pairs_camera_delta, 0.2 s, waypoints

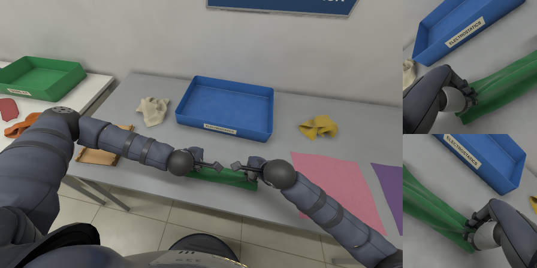R 176 164 615, -9 71 70, 15 -68 71, 0, tips 15 40 123, 21 52 126, 4 50 125, -13 47 122, -28 49 110. L -11 133 655, 6 67 74, -20 74 -64, 0, tips 15 -38 126, 21 -50 126, 3 -48 126, -13 -48 122, -28 -50 110. Base. Head 10 52. Camera 641, 0 -61 -79

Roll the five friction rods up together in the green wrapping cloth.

R: position x=+0 y=+0 z=+0 thumb thumb_x=+1 thumb_y=+15 thumb_z=-6 index index_x=-1 index_y=-11 index_z=-4 middle middle_x=+0 middle_y=-3 middle_z=-2 ring ring_x=+0 ring_y=+0 ring_z=+0 little little_x=+0 little_y=+0 little_z=+0 | L: position x=+0 y=+0 z=-1 rotation rx=-0.1 ry=+0.0 rz=+0.0 thumb thumb_x=+1 thumb_y=-18 thumb_z=-7 index index_x=-2 index_y=+10 index_z=-4 middle middle_x=+1 middle_y=+5 middle_z=-2 ring ring_x=+0 ring_y=+0 ring_z=+0 little little_x=+0 little_y=+0 little_z=+0 | base forward=+0 left=+0 turn_left=+0.0 | head pan=+0.1 tilt=+0.0
